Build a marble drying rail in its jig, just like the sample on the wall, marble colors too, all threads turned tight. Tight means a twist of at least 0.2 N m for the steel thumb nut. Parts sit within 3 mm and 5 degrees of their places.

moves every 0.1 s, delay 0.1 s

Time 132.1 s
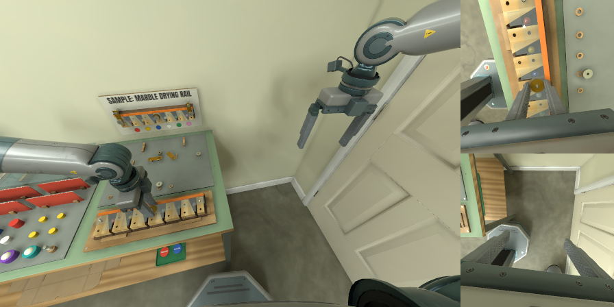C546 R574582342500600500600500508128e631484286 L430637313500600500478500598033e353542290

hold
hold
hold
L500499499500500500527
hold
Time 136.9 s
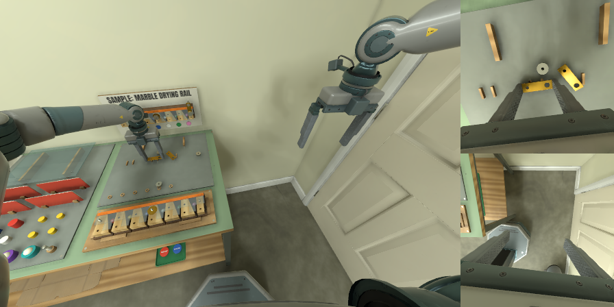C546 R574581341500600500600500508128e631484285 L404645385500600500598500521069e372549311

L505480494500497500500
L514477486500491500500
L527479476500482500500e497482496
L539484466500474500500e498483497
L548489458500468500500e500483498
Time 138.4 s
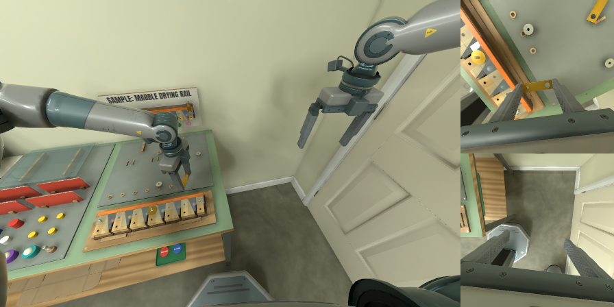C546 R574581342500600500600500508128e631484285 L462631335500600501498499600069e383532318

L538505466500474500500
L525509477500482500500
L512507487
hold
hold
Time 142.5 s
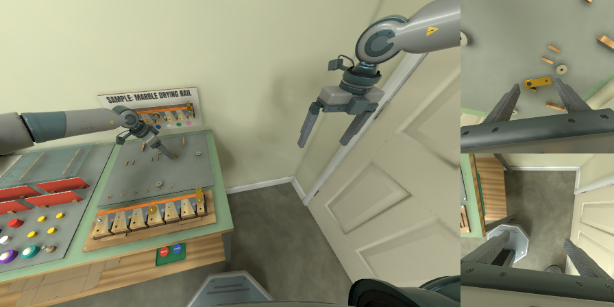C546 R574581342500600500600500508128e631484285 L421640389524594524428501570082e364549304

hold
hold
hold
L503508501
L505515503501501499500
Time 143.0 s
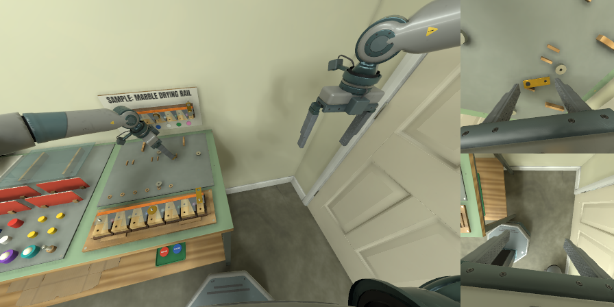C546 R574581342500600500600500508128e631484285 L421641390523594524428500569082e364549304

L506517503
L504512502
hold
L501501500
hold
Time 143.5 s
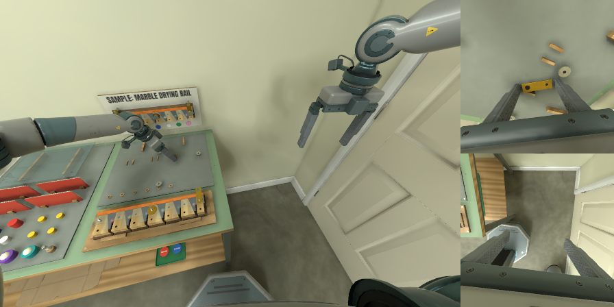C546 R574581342500600500600500508128e631484285 L423646391524594524429500570082e366553306

hold
hold
L500499499500500500460
L500499499500500500460
L500499499500500500460
L500499499500500500490
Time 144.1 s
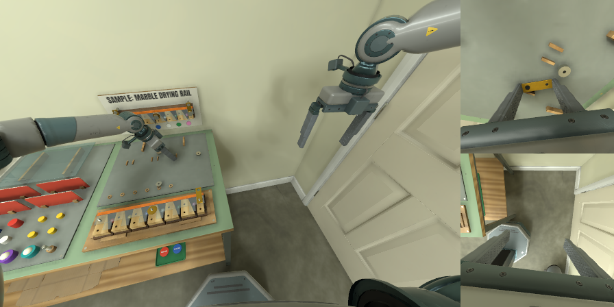C546 R574581342500600500600500508128e631484285 L423646391524594524429500570069e366553306

L500494499500500500490
L500483499500500500490
L497475493500495500500
L491473483499485502500
L484479470497474503500e487476485
L480486461496465503500e484483481
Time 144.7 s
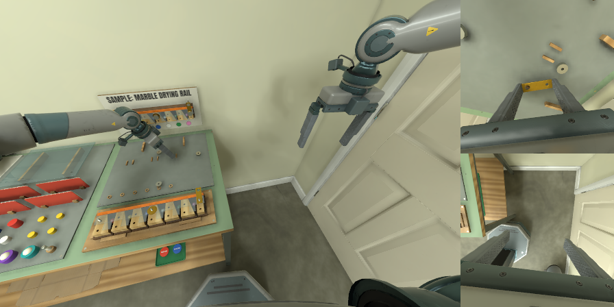C546 R574581342500600500600500508128e631484285 L420638386518595527418499557069e362546301

L477492454495460502500e480500476
L474495448494453502500e477519472
L470494442492448502500e479521473
L468493437492444501500e483512475
L469492434491442500500e483503474
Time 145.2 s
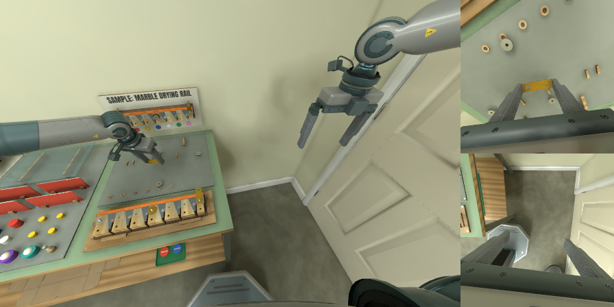C546 R574581342500600500600500508128e631484285 L408635362496597523401499486069e352550288

L470493433491442498500e483500471
L471493433491442497500e482500468
L472493432492442495500e481500460
L473493432493442494500e480501453
L474493433494442493500e479502443
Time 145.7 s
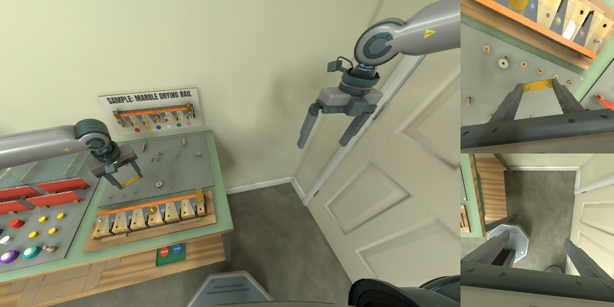C546 R574582342500600500600500508128e631484286 L396633335489599506443498418069e342550270

L476493434496442493500e480503436
L480499443497450493500
L485506455498461494500
L491508473498476496500
hold
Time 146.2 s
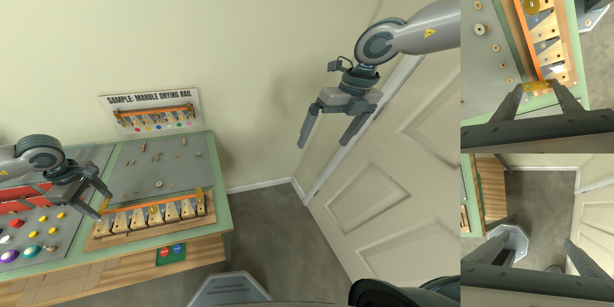C546 R574581342500600500600500508128e631484286 L386632311500600497516497401069e336552245

L499501497
hold
hold
L501500498
L501501499501501500500
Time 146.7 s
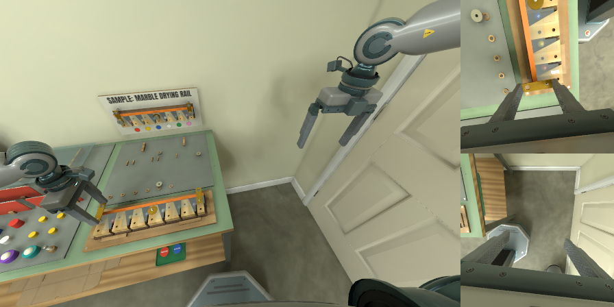C546 R574582342500600500600500508128e631484286 L386633309501600496522496402069e336552244

L501504499
L501506499
L501508499
L501509499
L500506499
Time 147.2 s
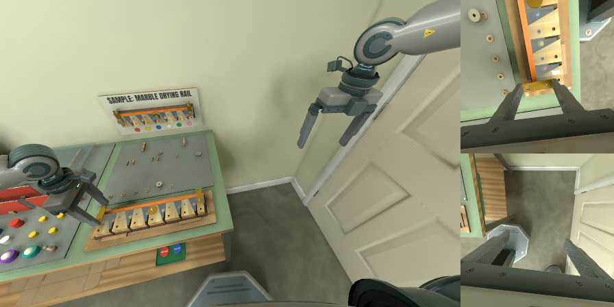C546 R574582342500600500600500508128e631484286 L386637309501600496521496402069e336553244

L500503499
hold
hold
L501500499500500500510
L501500499500500500508
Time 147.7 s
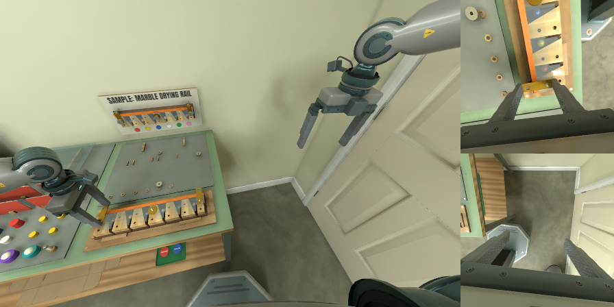C546 R574582342500600500600500508128e631484286 L386637309501600496521496402079e336553244

hold
hold
L500494499
L500486499
L505481504
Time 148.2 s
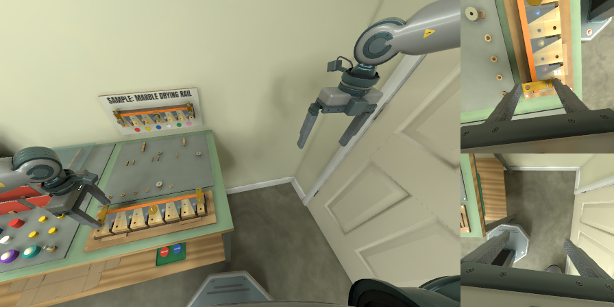C546 R574582342500600500600500508128e631484286 L386635309501600496521496402077e336553244

L514481513501501500500
L526487525501502501500
L538495537501504501500e513495562
L547503546501505501500e522496574
L551508549501505501500e527498577
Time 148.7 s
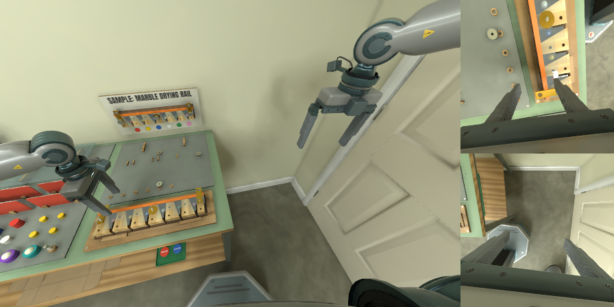C546 R574582342500600500600500508128e631484286 L398632322500600497517497401077e340551263

L551510549502504501500e532501574
L551511549502504501500
L546513544502504501500
L537518535502504500500
L524516523
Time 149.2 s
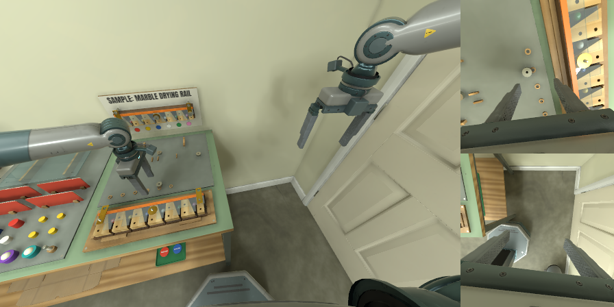C546 R574582342500600500600500508128e631484285 L420639344497600499510499400077e355553293

L512510511
hold
hold
hold
hold
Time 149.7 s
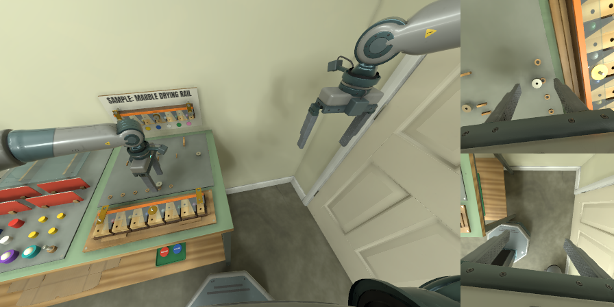C546 R574581342500600500600500508128e631484286 L422640346498600500510500400077e357554296

L499507499500501501500
L499514499500501502500
L499516498500500502500
L499512499
hold
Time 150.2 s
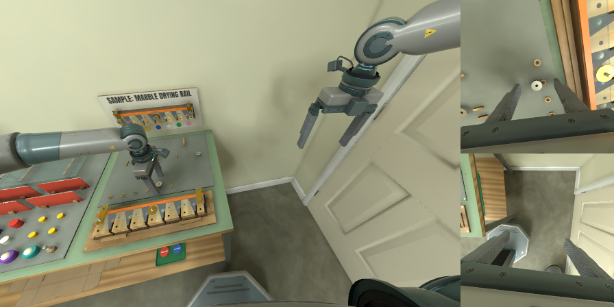C546 R574582342500600500600500508128e631484286 L422646345496600500509500400077e358557297

hold
hold
L501499499500500500460
L501499499500500500460
L500500499500500500460
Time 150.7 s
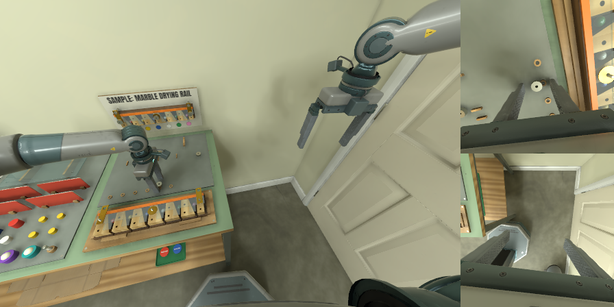C546 R574582342500600500600500508128e631484286 L422646346496600500509500400038e358557297

L500500499500500500462
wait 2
L500497499
L500488499
L500477497e498485499
L502470488500501500500e495482495
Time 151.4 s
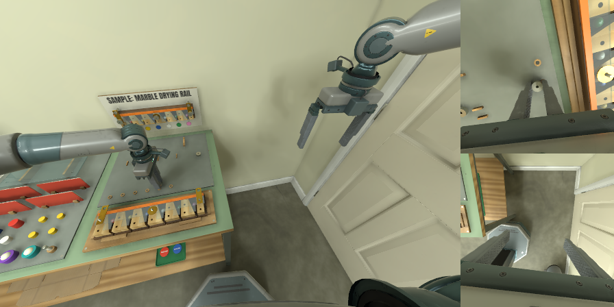C546 R574581342500600500600500508128e631484285 L422643345496600500509500400024e358555297

L505470476500502500500
L508475460500504499500
L511480448500505498500
L512483441499506498500
L513485441499506498500e488495483
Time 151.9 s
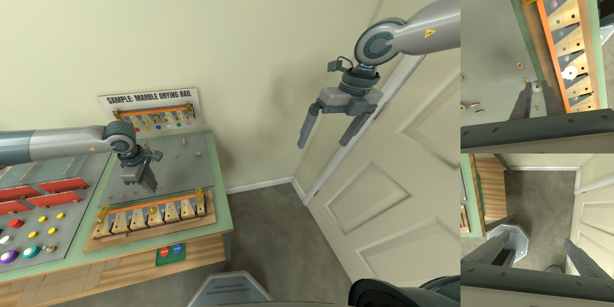C546 R574582342500600500600500508128e631484286 L427631325498600501502501400024e353551290

L511493449499505498500e493498488
L508501461499504498500
L505505477
L502503489
hold
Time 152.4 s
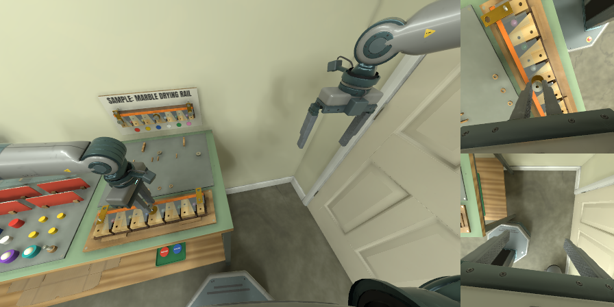C546 R574582342500600500600500508128e631484286 L429631313500600501498501400023e350551286

L501499498499500500500
L501499499
hold
L500501500
L501502500
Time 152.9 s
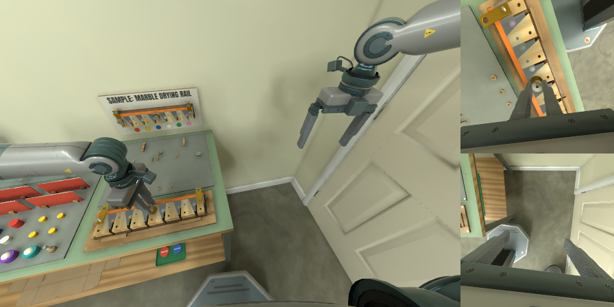C546 R574582342500600500600500508128e631484286 L429632313500600500498500400023e350551286

L501504500
L501506500
L500507499
L500507499
hold
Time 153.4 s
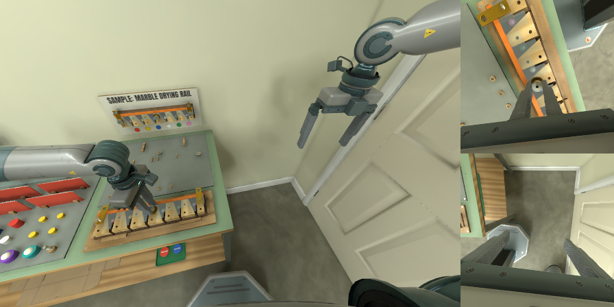C546 R574582342500600500600500508128e631484286 L430635313500600500498500400023e350553286

L500502499
hold
hold
L500501499500523500500
L500502499500546500500e501497502
L500502499500562500500
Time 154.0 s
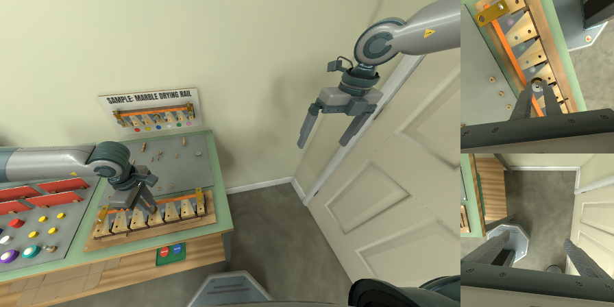C546 R574582342500600500600500508128e631484286 L429635313500600500473500404023e350552287

L500502499500565500500e502495503
L500502499500566500500
L500502499500566500500e502495502
L500502499500566500500
L500502499500566500500
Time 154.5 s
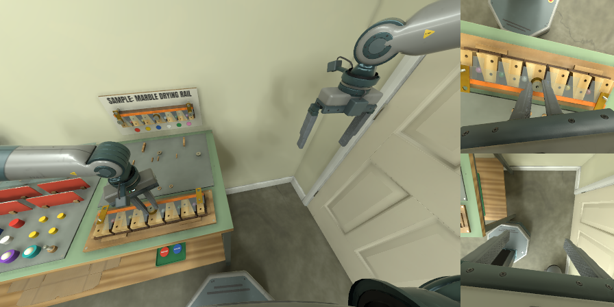C546 R574582342500600500600500508128e631484286 L429635313500600500407500464023e351550287

L500502499500566500500e500496501
L500502499500566500500
L500502499500566500500e501494502
L500502499500566500500
L500502499500566500500e501495502
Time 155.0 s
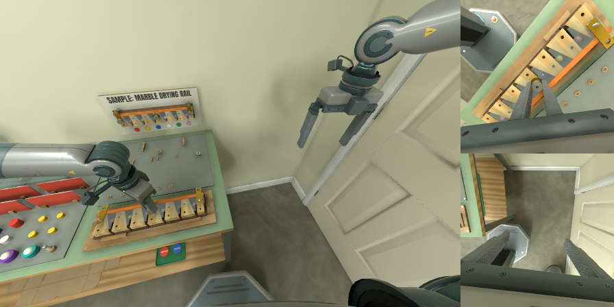C546 R574581342500600500600500508128e631484286 L429635313500600500428500570023e351548288

L500502499500566500500
L500502499500566500500e503495503
L500502499500566500500
L500502499500566500500
L500502499500566500500e501495502
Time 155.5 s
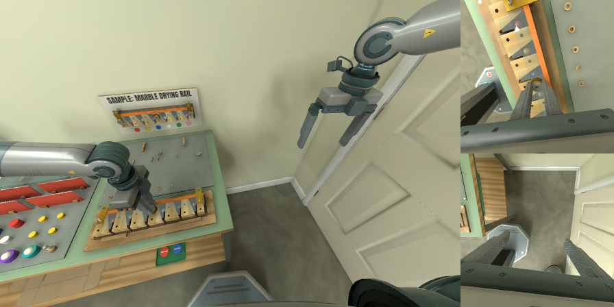C546 R574581342500600500600500508128e631484286 L429635313500600500514500599023e351545288

L500502499500566500500
L500502499500566500500e504495504
L500502499500566500500
L500502499500566500500e502494503
L500502499500566500500
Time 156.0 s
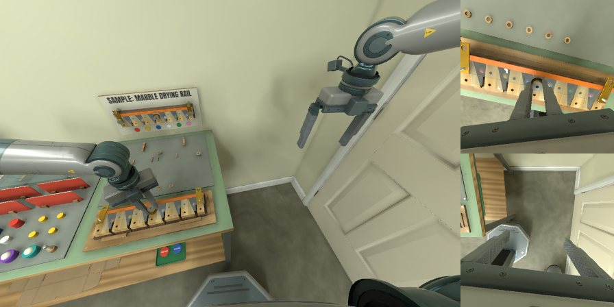C546 R574581342500600500600500508128e631484286 L429635313500600500592500538023e352543289

L500502499500566500500e502494503
L500502499500566500500
L500502499500566500500e505494505
L500502499500566500500
L500502499500562500500
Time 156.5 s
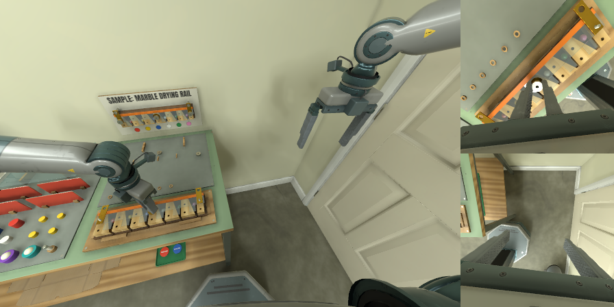C546 R574582342500600500600500508128e631484286 L429635313500600500580500440023e353540290

L500502499500543500500
hold
hold
L500502499500502500500
hold
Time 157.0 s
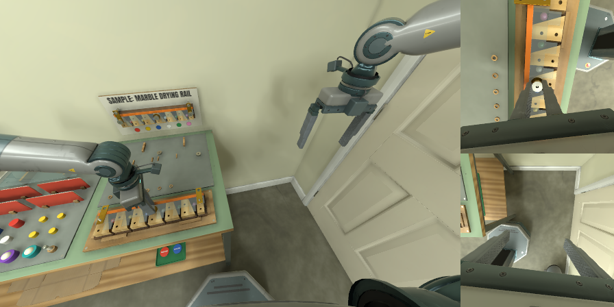C546 R574582342500600500600500508128e631484286 L429635313500600500543500410023e353539290

hold
L500501499500477500510e501501501
L500500499500454500500
L500498499500439500500e499503499
L500498499500436500500
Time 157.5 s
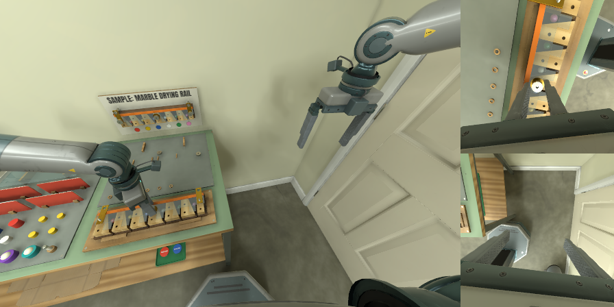C546 R574581342500600500600500508128e631484286 L429635313500600499571500430033e353540289

L501499499501435500500
L501500499500435500500e499504500
L500499499500435500500
L500499499500435500500
L500499499500435500500e499506499
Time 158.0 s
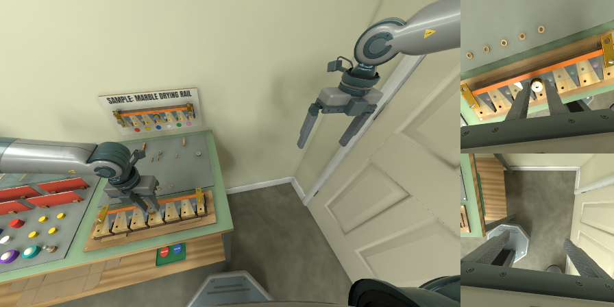C546 R574582342500600500600500508128e631484286 L430635313500600500597500525033e352543289

L500499499500435500500
L500499499500435500500
L500500499500435500500e500505500
L500500499500435500500
L500499500501435500500
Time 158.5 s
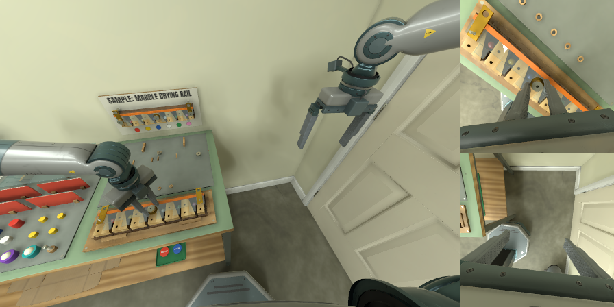C546 R574582342500600500600500508128e631484286 L430635313500600500518500598033e352545288

L500499499501435500500e499505499
L500499499500435500500
L500500499500435500500e499503500
L500500499500435500500
L500499499500436500500
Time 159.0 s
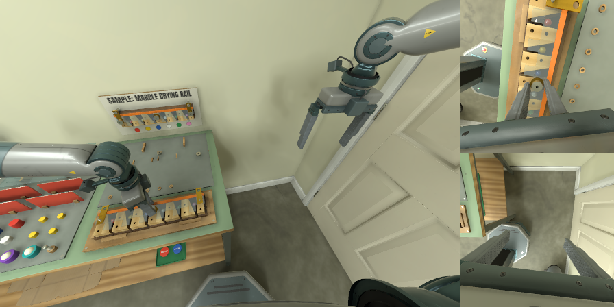C546 R574582342500600500600500508128e631484286 L429635313500600500424500566033e351547288

L501499499500436500500e499504500
L500500499500435500500
L501499499501435500500
L500499499501435500500e501506500
L500500499500435500500
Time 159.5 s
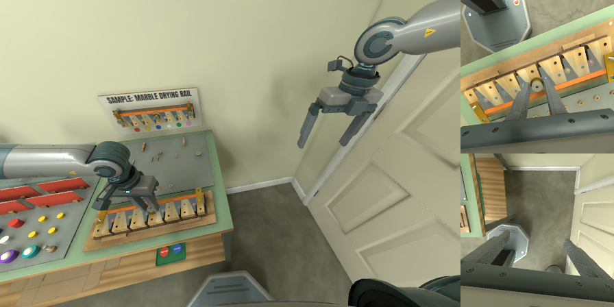C546 R574581342500600500600500508128e631484286 L430635313500600500405500469033e351550287

L500499499500435500500e501503501
L500499499500435500500
L500499499500435500500e501503501
L500500499500439500500
L500499499500458500500
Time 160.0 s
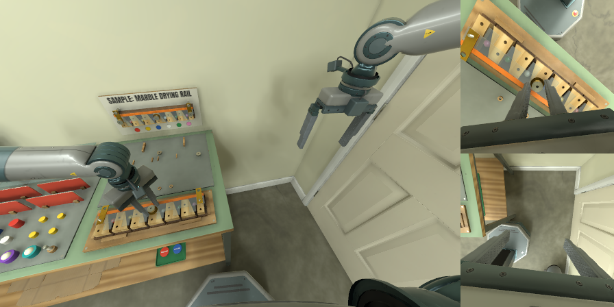C546 R574582342500600500600500508128e631484286 L430635313500600500477500403033e350552287

hold
L500500499500494500500
L500500499
hold
L500499499500504500467
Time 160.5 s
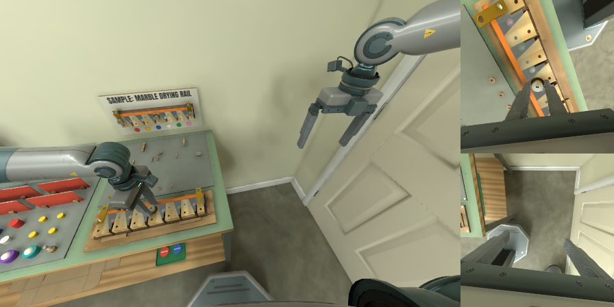C546 R574582342500600500600500508128e631484286 L429635313500600500495500400033e350553286

L500499499500523500500
L500499499500545500500e502495503
L500500499500560500500
L500501499500564500500e502493502
L500501499500565500500
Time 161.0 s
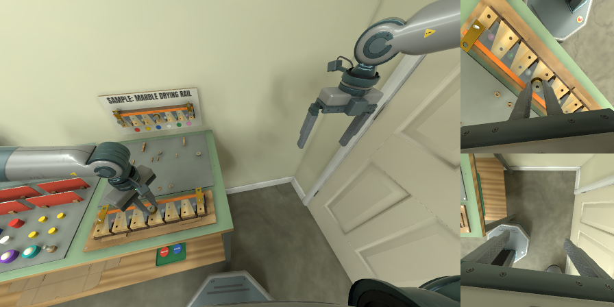C546 R574582342500600500600500508128e631484286 L429635313500600500434500425025e350551287

L500501499500565500500
L500502499500565500500e503497503
L500502499500565500500
L500502499500565500500e501494502
L500502499500565500500
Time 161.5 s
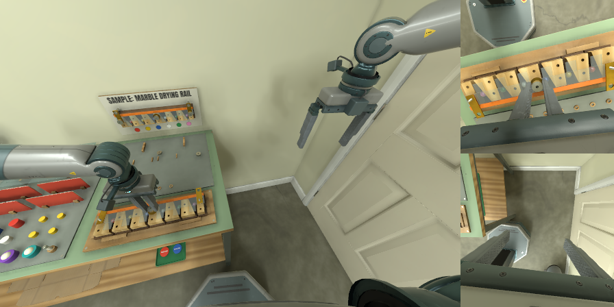C546 R574582342500600500600500508128e631484286 L429635313500600500400500507025e351549287

L500502499500565500500
L500502499500565500500e502495503
L500502499501565500500
L500502499501565500500
L500502499500565500500e502494503
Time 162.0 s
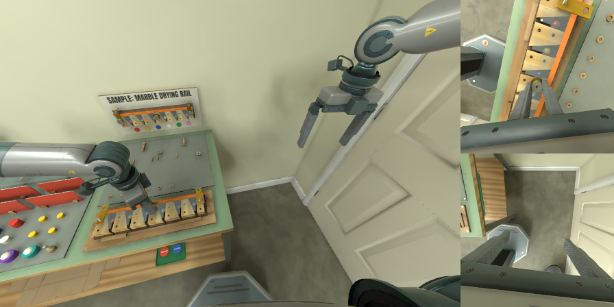C546 R574581342500600500600500508128e631484286 L429635313500600500455500589025e351546288

L500501499500565500500
L500501499500565500500
L500502499500565500500e504496504
L500502499500565500500
L500502499501565500500
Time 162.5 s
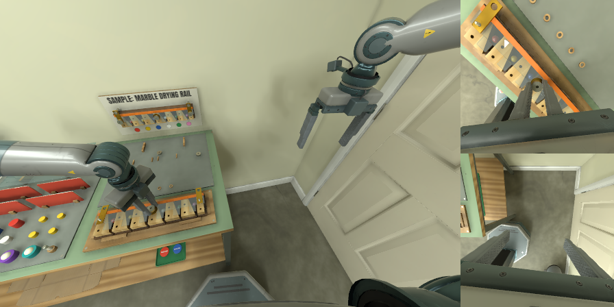C546 R574582342500600500600500508128e631484286 L429635313500600500554500584025e352544288

L500502499501565500500e503494503
L500501499500565500500
L500501499500565501500
L500501499500565501500e502495504
L500501499500566500500
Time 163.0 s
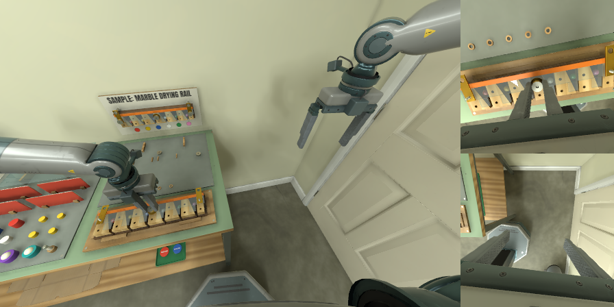C546 R574581342500600500600500508128e631484286 L429635313500600500599500487025e352541289

L500501499500566500500e504495504
L500501499500565500500
L500501499500561500500e504494504
L500501499500542500500
L500501499500521500500
